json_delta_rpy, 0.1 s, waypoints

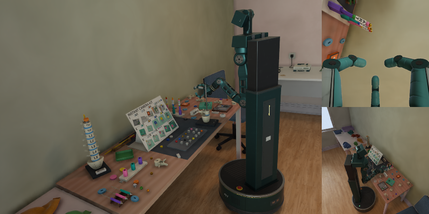R 450 207 229, 81 58 -3, 8 -6 100, 46, tips 0 -32 136, 27 16 136, -27 16 136. Base. Camera -1324 1322 841, 87 -37 -33, -43 -89 -12

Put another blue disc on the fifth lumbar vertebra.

{"arm": {"position": {"x": -1.1, "y": -0.5, "z": 1.0}, "rotation": {"roll": 0.0, "pitch": -0.1, "yaw": 0.0}, "grip": 0.32, "thumb": {"thumb_x": 0.0, "thumb_y": -0.2, "thumb_z": 0.0}, "index": {"index_x": 0.0, "index_y": 0.4, "index_z": 0.1}, "middle": {"middle_x": 0.0, "middle_y": 0.4, "middle_z": 0.1}}, "base": {"forward": 35.1, "left": 0.9, "turn_left": 2.9}}
